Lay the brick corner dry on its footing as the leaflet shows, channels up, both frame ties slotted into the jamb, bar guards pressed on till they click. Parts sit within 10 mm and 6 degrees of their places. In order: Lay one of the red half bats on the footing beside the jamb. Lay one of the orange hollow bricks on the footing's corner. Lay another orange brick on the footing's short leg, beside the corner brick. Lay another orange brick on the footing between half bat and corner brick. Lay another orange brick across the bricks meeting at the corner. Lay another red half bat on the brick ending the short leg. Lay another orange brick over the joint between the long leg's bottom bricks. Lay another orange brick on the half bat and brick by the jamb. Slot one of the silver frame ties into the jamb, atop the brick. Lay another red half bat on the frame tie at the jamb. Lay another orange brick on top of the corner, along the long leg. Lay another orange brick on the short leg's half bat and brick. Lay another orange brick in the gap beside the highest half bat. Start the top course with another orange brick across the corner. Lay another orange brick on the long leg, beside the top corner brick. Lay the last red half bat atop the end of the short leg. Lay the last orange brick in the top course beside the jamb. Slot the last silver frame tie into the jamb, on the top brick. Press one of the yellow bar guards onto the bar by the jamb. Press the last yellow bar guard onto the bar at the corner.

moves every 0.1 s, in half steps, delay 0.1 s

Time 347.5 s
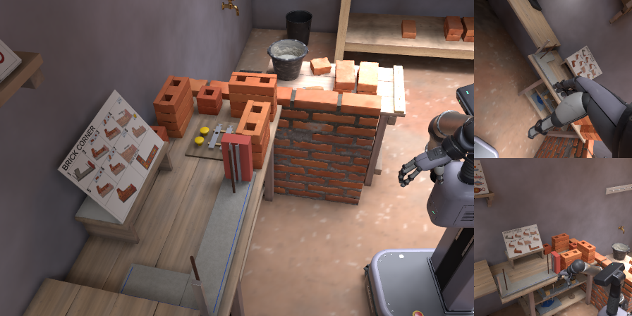C546 R610721430500600500400500503080t513490603i518589604m503590605r489590602e646726486

hold
Rt500499500i500502500
Rt500493497i500508496m500505498r500502499
Rt499487493i500512493m500512493r500508496
Rt500483488i500518488m500514491r500512493
Rt499486489i500516487m500513490r500517488
Rt501492493m500510492
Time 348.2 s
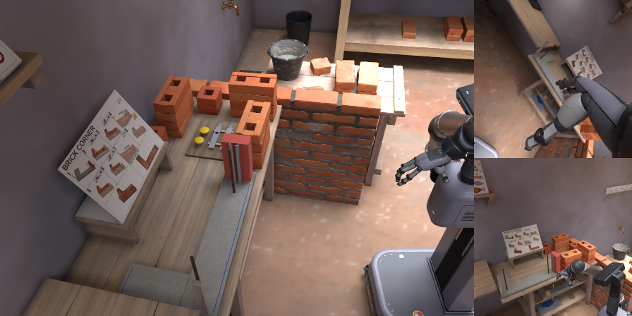C546 R610721430500600500400500503080t512475595i518605596m503604596r489602595e646726486

Ri500505494m500507494r500509493
Rt501498497
hold
R500496500
R500488500e500488500
R500476500e500476500
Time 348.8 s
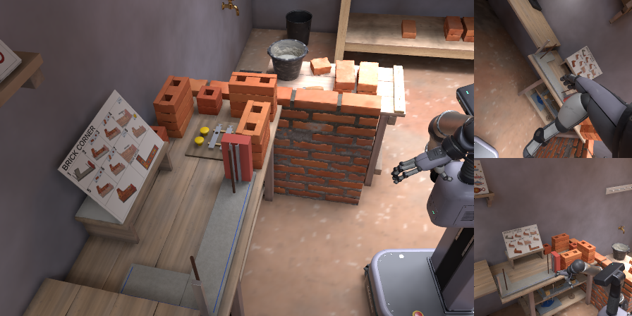C546 R610721430500600500400500503080t513469589i518610590m503611590r489611588e646725486

R500460500e500460502
R500446500e502452496
R500434500e509448485
R500432498e509448483
R500436498e505446490
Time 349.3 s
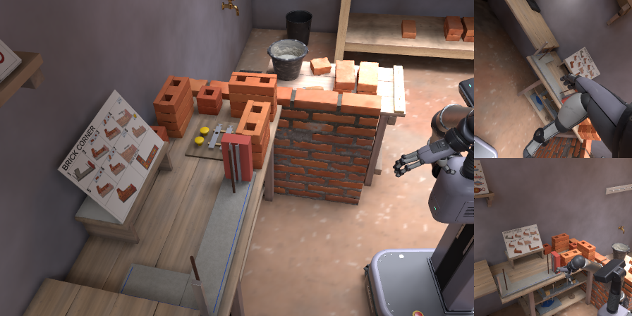C546 R610712430500600500400500503080t513469589i518610590m503611590r489611588e647717484

R500442498e500444498
R500442500e500442500
R500442500e500442500
R500440500e502442500
R500442500e500442500
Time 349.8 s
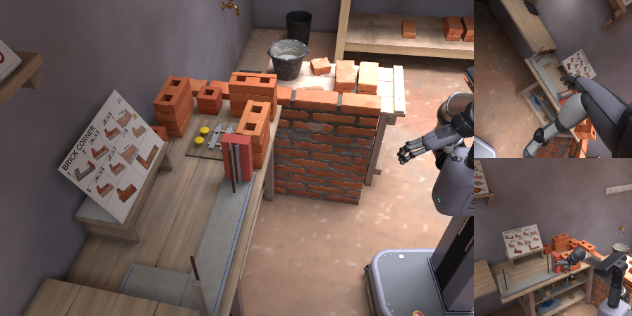C546 R610700430500600500400500503080t513469589i518610590m503611590r489611588e647705483

R500444500e498442504
R500444500e498442504
R500442500e500442500
R500442500e498442500
R500440500e502444498
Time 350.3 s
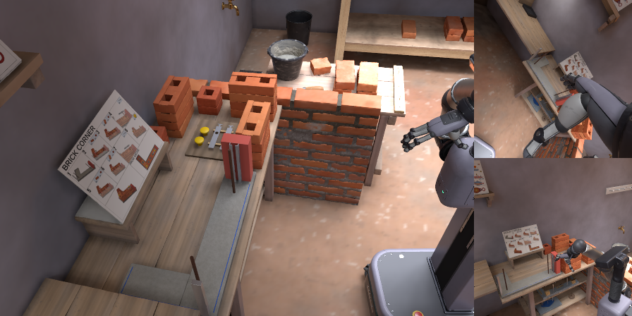C546 R610688430500600500400500503080t513469589i518610590m503611590r489611588e647694484

R500444500e500444500
R500446500e500444502
R500448498e498444504
R500452500e493440512
R500462500e489446517
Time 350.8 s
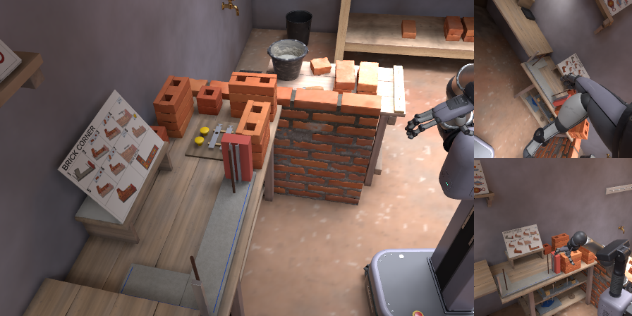C546 R610677430500600500400500503080t513469589i518610590m503611590r489611588e647682484

R500476500e491464515
hold
hold
hold
hold
R500498500
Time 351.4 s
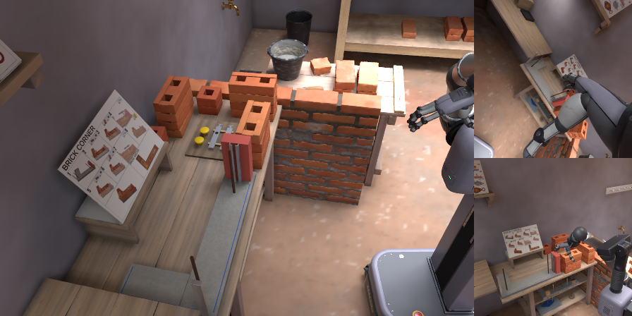C546 R610673430500600500400500503080t513469589i518610590m503611590r489611588e646678486

R494498500500500502500
R488496501500502504500
R478494503498504508500
R470492506499506512500
R460490508499506516500
R450488509499508520500e484506503
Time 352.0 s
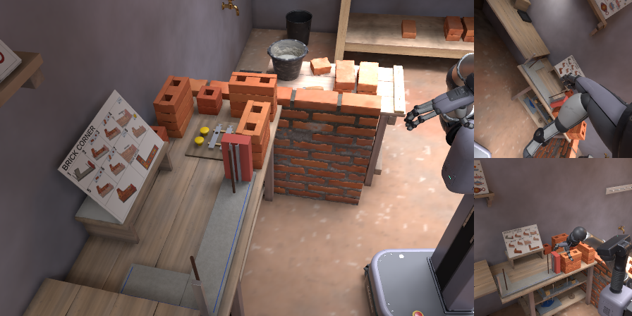C546 R606672430495600499400496505080t513469589i518610590m503611590r489611588e645678486

R443484511499510522500e480508503
R435482512497512526500e478508501
R427480516500512530500e478508503
R421478518502514534500e476512505
R415476521502514538500e470512506
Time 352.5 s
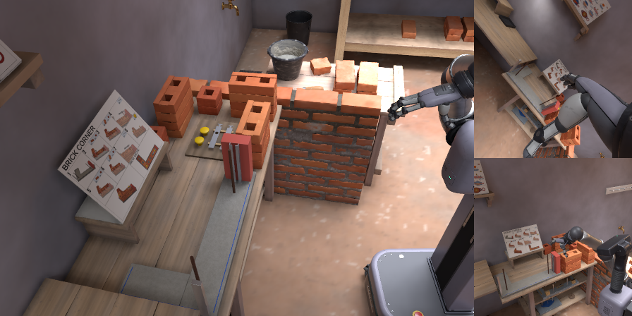C546 R593669433479598500403479512080t513469589i518610590m503611590r489611588e641680487

R409478521504516542500e466514508
R407482517504516544500e460518508
R404492509506514546500e454524508
R407506493505508548500e444530509
R414526465505498550500e436542509
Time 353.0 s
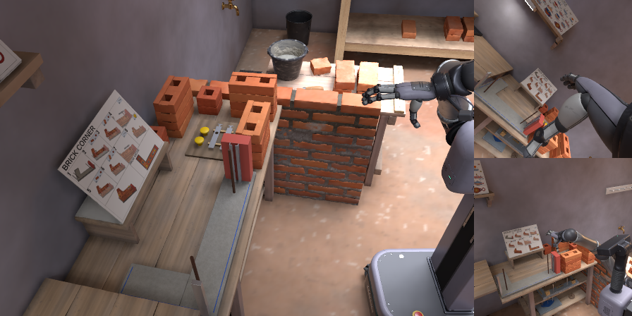C546 R574666436452588506415452521080t513469589i518610590m503611590r489611588e633684488

R432548428501480548500e428552510
R462562390498456542500e425560512
R493566364492428532500e423564524
R517554365483406519500
R526530392472396506500
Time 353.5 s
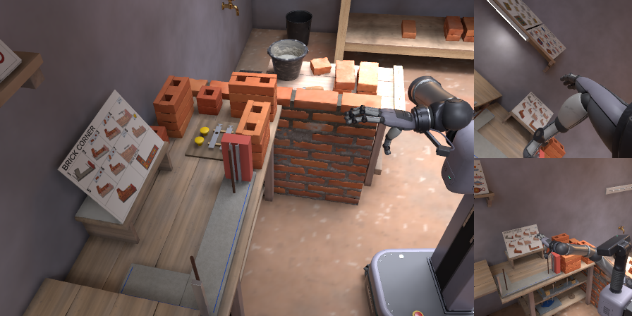C546 R563675418430570491429430503080t513469589i518610590m503611590r489611588e619695491

R524502431460398496500e438552577
R516476469445406487500e449546587
R508452500431416480500e459540590
R501430520416426473500e471534586
R500410532406432467500e482524575
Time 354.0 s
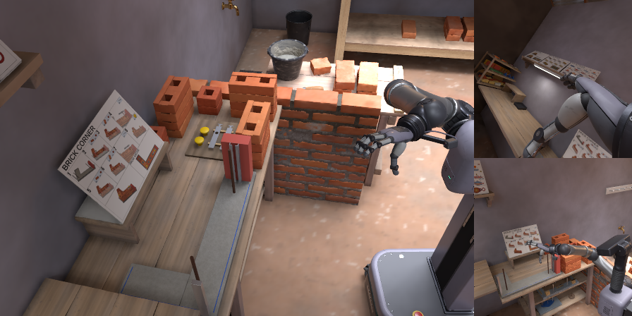C546 R567674405458558430433429481080t513469589i518610590m503611590r489611588e609704507

R506398534400436463500e493510558
R516396529404436461500e502496540
R531400520414434461500e511482523
R543414514430432464500e517472509
R551434511448428469500
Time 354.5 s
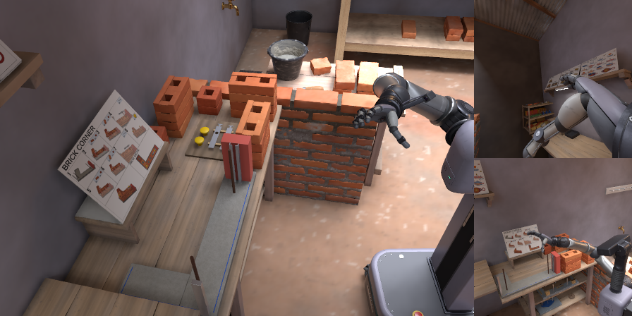C546 R571653410506505400421439492080t513469589i518610590m503611590r489611588e609703515

R551462513471428476500e524464505
R535504526499436488500e529460514
R495568550537462512500e532462538
R435640586570500540500e532472566
R375698629594534563500e531484588
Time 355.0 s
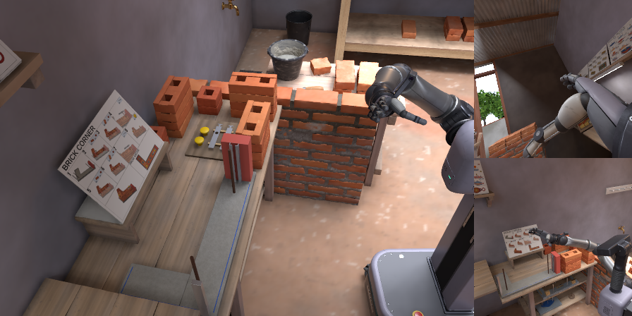C546 R578652415544497410424445465080t513469589i518610590m503611590r489611588e615696520

R337734673606552576500e529496599
R325746714610556576500e530506601
R337744741612550566500e531514596
R362730758609544550500e531518588
R390712762604540532500e530520578
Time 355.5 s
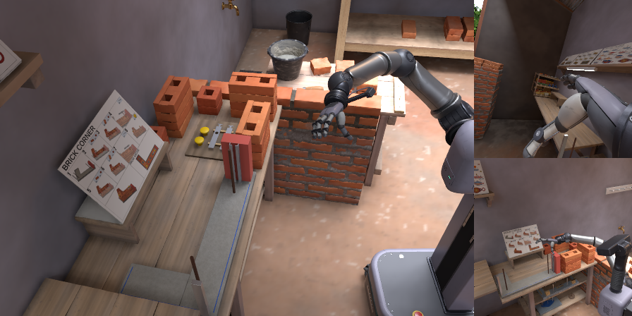C546 R546700453499569428437444446080t513469589i518610590m503611590r489611588e620697540

R418690757593540515500e528520569
R439666746582540502500e525520557
R458644731572544494500e523520549
R472622716561546489500e520520541
R483604701553548489500e518520537
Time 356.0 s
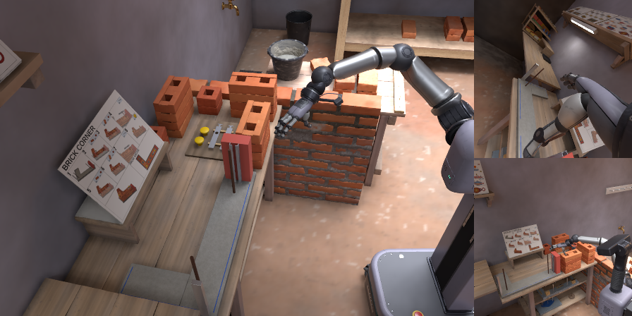C546 R530737505481597482424474440080t513469589i518610590m503611590r489611588e625702552

R492588689547548489500e516518531
R500574678544548492500e516518529
R505562666540548494500e513516525
R508552656536546496500e513516523
R512544644534542498500e511516521
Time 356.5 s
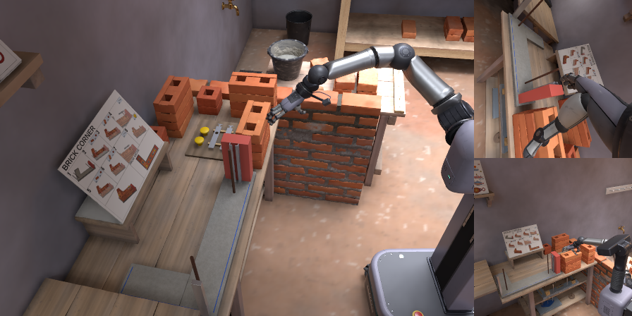C546 R529755544489598518407496464080t513469589i518610590m503611590r489611588e629706558

R515536631530538500500e511514519
R519530621528534500500e511514517
R520524609526532501500e511512515
R521520597524528503500e509512516
R519518585522524503500e509510514
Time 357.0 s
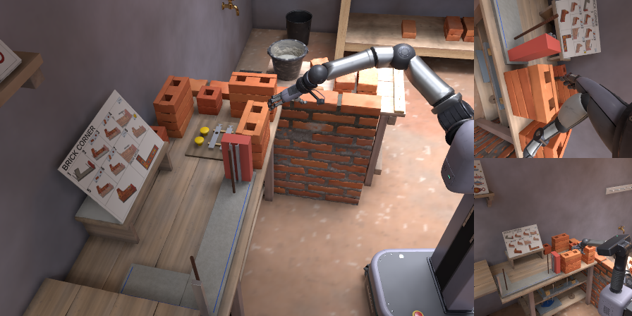C546 R533762571497592538401502488080t513469589i518610590m503611590r489611588e631709562

R518514573520520503500e509510512
R517510561518516503500e507510512
R515508549514514501500
R512504537510510501500
R510504528508508502500
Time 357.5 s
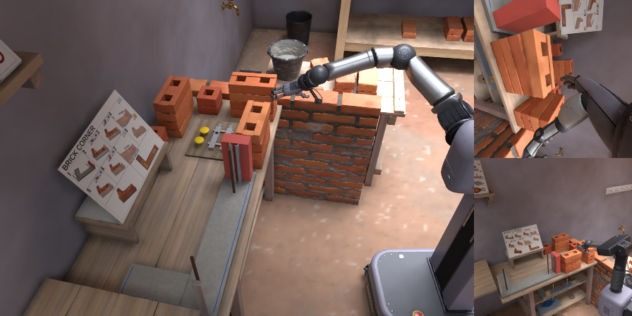C546 R536765585501587549400501501080t513469589i518610590m503611590r489611588e632710564

R507502516
hold
hold
hold
hold
hold
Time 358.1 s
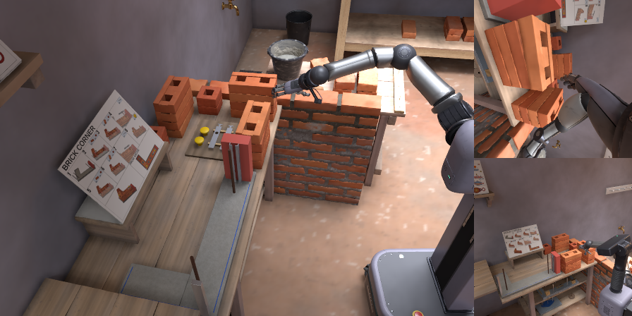C546 R537765588502585552400500504080t513469589i518610590m503611590r489611588e633710564

R502496498
R502494496
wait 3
R502498498t500500501i500498501m500499501r500498501
Rt500502503i500498502r500497502
Rt500510507i500493504m500496502
Rt500504503i500498502m500499501
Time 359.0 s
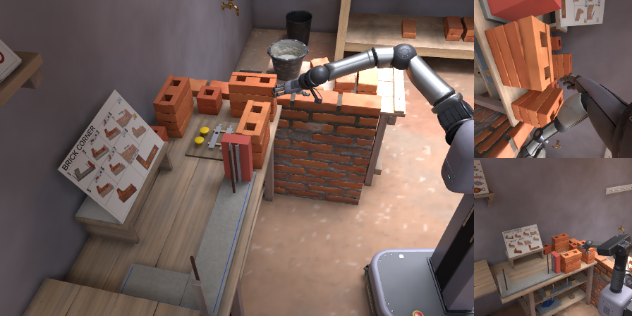C546 R537765588502585552400500504080t513472592i518607592m503609592r489609590e633710564

Rt500512507i500493504m500496502
Rt499500500i500499501m500500501
Rt500508505i500494503m500496502
Rt500492495i500504497m500501500
Rt500493495m500501500
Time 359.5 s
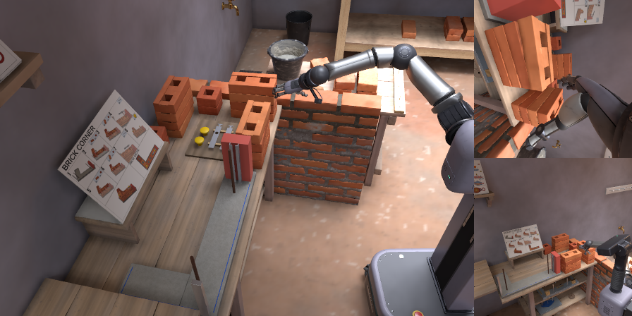C546 R537765588502585552400500504080t513479597i517602595m503606594r489608590e633710564

Ri500505497
Rt500497498
hold
B505500499
B513499497
B522498495
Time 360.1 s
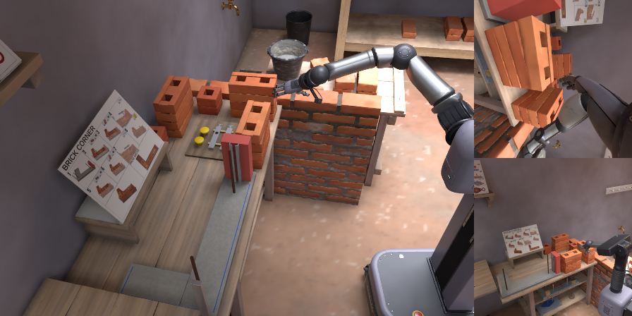C546 R537765588502585552400500504080t513472592i518607592m503608593r489608590e631710564

B530497493
B538497491
B546496489
B553495488
B559495486
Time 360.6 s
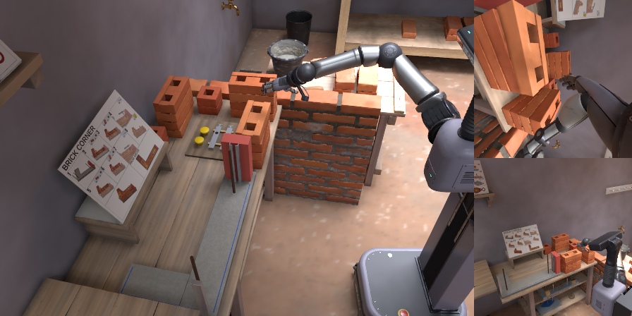C546 R522765595503585552400500507080t513472592i518607592m503608593r489608590e614710569

B564494485
B568494484
B571493484
B573493483
B574493482
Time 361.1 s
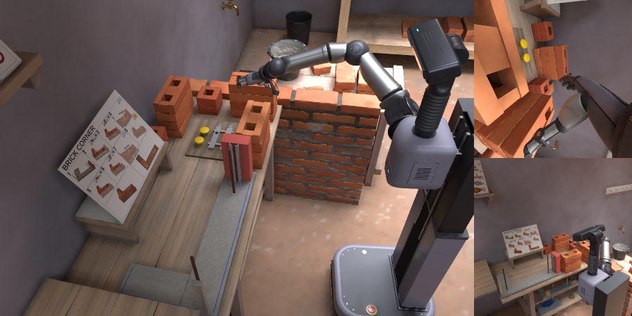C546 R495765608506585552401500513080t513472592i518607592m503608593r489608590e584710578

B574493482
B573493483
B571494484
B567494484
B563494485
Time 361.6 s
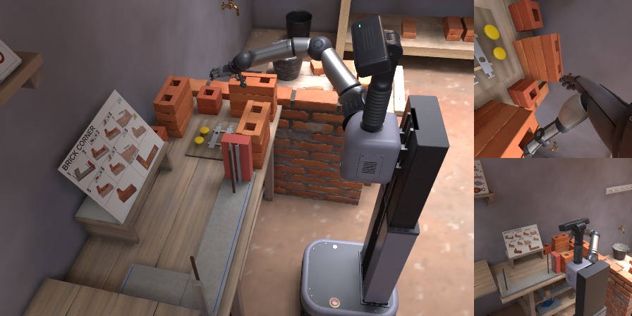C546 R466765625510586551402500519080t513472592i518607592m503608593r489608590e554710589

B558495486
B552496488
B545496490
B538496491
B530497493
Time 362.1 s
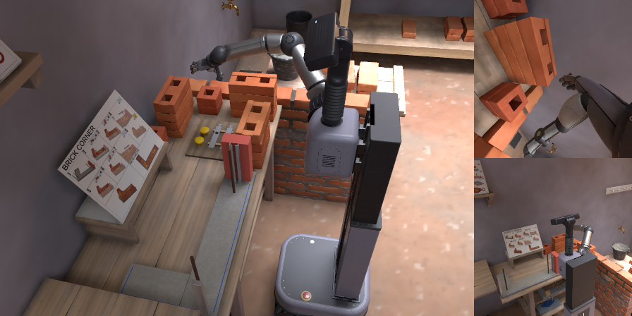C546 R446765638512585551403500523080t513472592i518607592m503608593r489608590e534710598

B521499495
B512499497
hold
hold
hold
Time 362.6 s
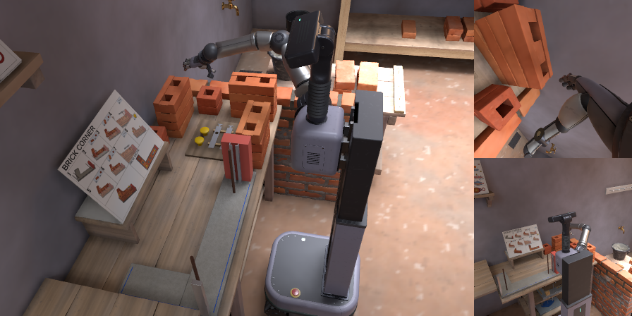C546 R441765643513585550403500524080t513472592i518607592m503608593r489608590e529710600

hold
hold
hold
hold
R507508516502500500500
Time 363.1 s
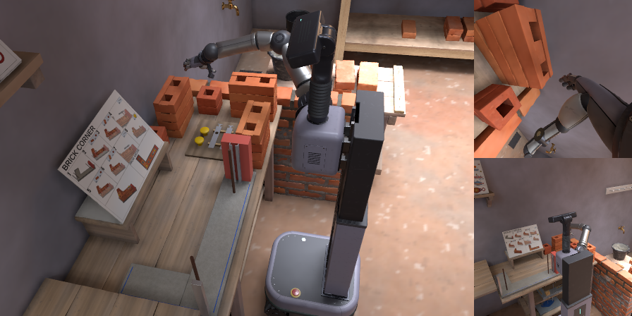C546 R441765643513585550403500524080t513472592i518607592m503608593r489608590e529710600

R512524535506500500500
R517552559508502498500
R522578571510502497500
R520602565
R515620549506500500500e474558509
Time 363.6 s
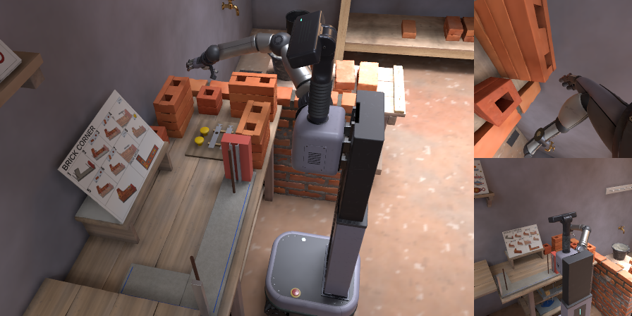C546 R443774652514583554403500525080t513471592i518607592m503608593r489608590e527715601

R510630528504500500500e466560504
R505630512e466562500
R502612502
R502586498
R502552496
